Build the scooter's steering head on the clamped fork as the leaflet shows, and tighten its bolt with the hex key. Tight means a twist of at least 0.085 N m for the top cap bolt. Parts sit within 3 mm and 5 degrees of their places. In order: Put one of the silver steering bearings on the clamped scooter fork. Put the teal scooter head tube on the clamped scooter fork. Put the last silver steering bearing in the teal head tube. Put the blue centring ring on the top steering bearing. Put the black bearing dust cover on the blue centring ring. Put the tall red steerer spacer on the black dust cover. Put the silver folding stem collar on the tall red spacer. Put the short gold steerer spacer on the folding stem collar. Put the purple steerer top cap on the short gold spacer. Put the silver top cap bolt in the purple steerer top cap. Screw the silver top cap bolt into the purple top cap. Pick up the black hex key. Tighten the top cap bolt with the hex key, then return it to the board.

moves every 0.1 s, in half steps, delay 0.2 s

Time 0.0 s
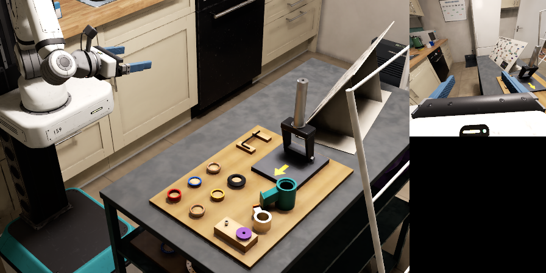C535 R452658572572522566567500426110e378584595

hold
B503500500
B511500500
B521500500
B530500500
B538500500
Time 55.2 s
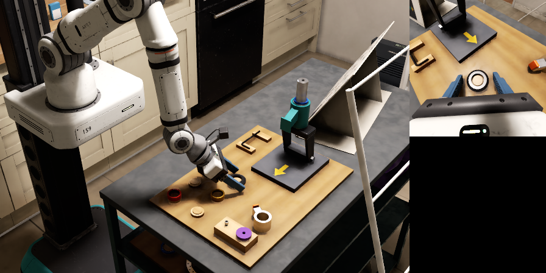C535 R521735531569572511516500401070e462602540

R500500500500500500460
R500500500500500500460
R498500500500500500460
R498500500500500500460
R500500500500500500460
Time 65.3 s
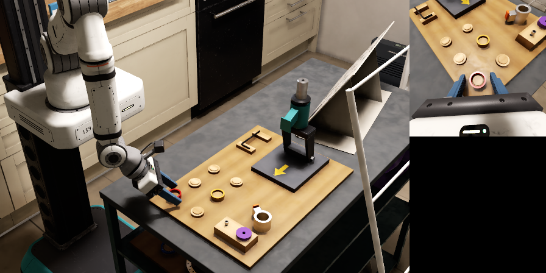C535 R478734516564576513520500402056e434598521

R500500500500500500460
R500500500500500500460
R500500500500500500460
R500500500500500500463
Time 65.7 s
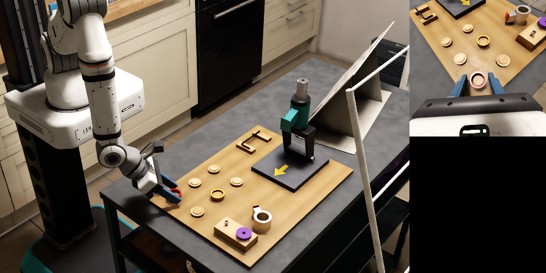C535 R478734516565575513520500402044e434598521

hold
hold
R500492500
R502482500
R509468504
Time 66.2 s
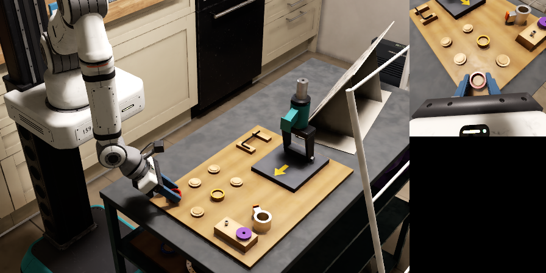C535 R478734516565575513520500402037e434598521

R520454510500498500500
R537442518500496502500
R552436523500496502500
R566432528500496500500
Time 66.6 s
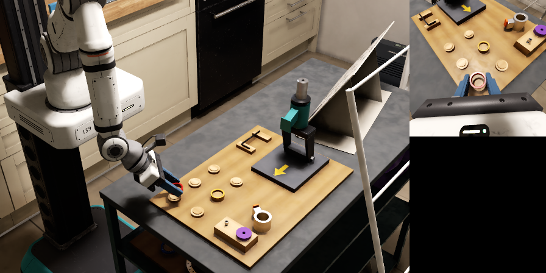C535 R479729517565575513520500402037e433592526

R571430531500496498500
R571430531500494498500
R571432531500494500500
R573432531500496500500
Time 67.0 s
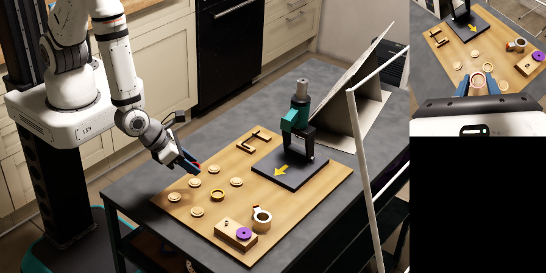C535 R493713523564576515523500403037e436582540

R573430531500496500500
R573430531500494500500
R573432531500494498500
R575436534500496498500
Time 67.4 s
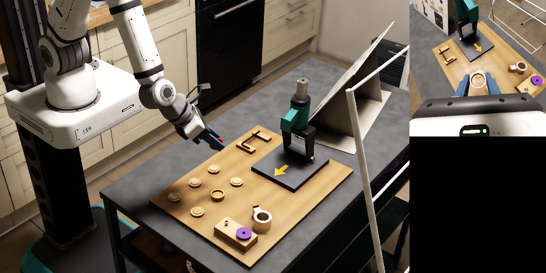C535 R509699529563576517527500404037e436575554

R577440534500496500500
R579442535500496500500
R581444535500494500500
R583444535
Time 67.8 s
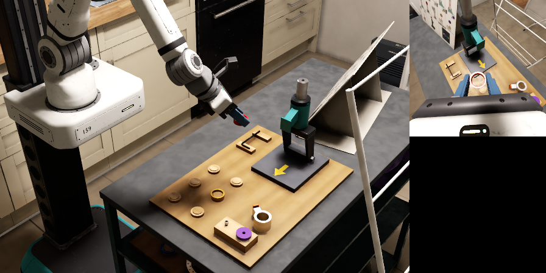C535 R525685537562576520530500405037e437573562

R583446535500496498500
R583446535500496498500
R581446535500494500500
R577452532
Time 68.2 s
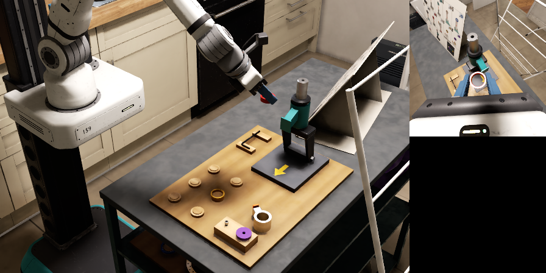C535 R543673544561576522534500406037e441573567

R570462529500496498500
R552478523
R536492516
R519502508
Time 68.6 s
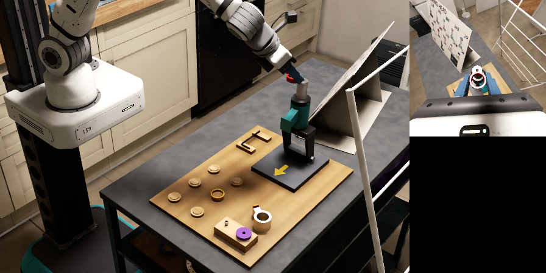C535 R559663551561576524537500407037e447576569

R507506504500498500500
R502504500
R500502500500500500500
R498500500
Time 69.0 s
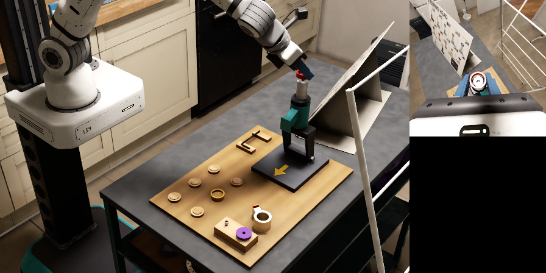C535 R564663553561576525538500407037e451578569

hold
hold
R500502500
R500506500
R498512502
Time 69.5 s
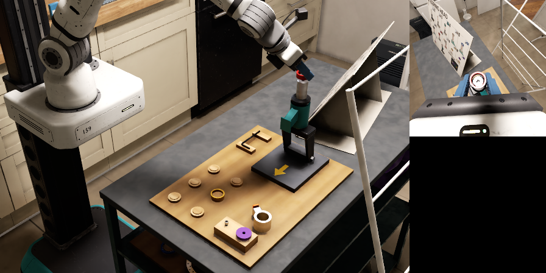C535 R564663553561576525538500407037e451578569

R498518502
R500528500
R500536500
R500542500
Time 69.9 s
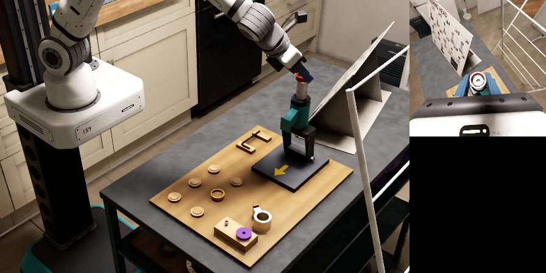C535 R564666553561576525538500407037e451578569

R498542500
R498538500
R500530500
R500516500
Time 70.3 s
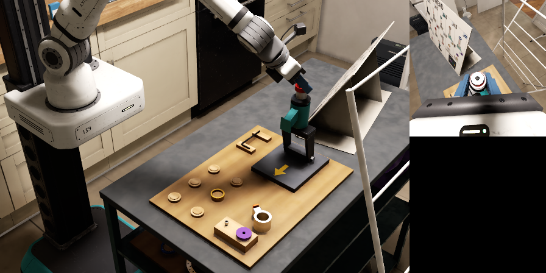C535 R564674553561576525538500407037e455581568

R500506502
hold
hold
R500500500
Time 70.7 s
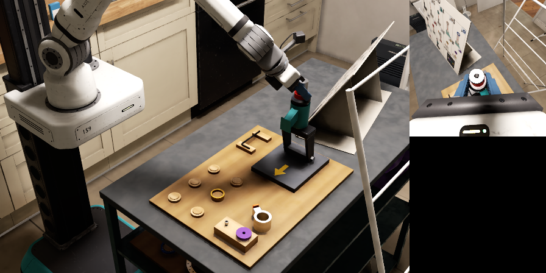C535 R564678553561576525538500407037e456582567

hold
R500500500500500500515
hold
hold
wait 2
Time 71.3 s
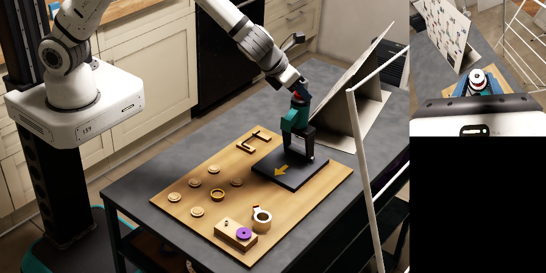C535 R564679553561576525538500407048e456583567

hold
R493492496
R485484493
R475480483500504500500
R467482471500508498511
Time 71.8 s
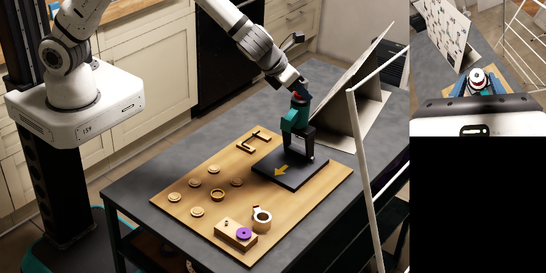C535 R563678553561576525538500407052e456582567

R461496453500512498500
R458512436500518498500
R459534422501524496500
R461548412501528494500
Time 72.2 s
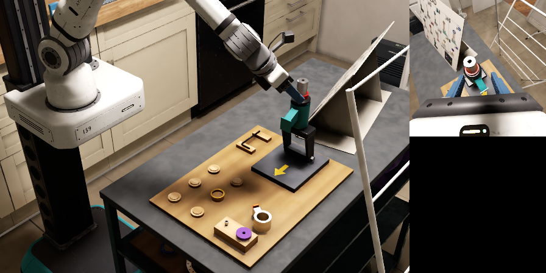C535 R556675545563575521531500405063e450579566

R461556410501530496500
R463558413501530496500
R464562415501530496500
R464566417499530496500
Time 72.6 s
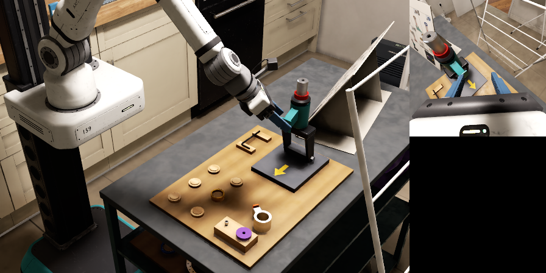C535 R548686527568573508511500401063e449580560

R466570419499530496500
R465572421499530496500
R465574423499532496500
R467574424499530494500
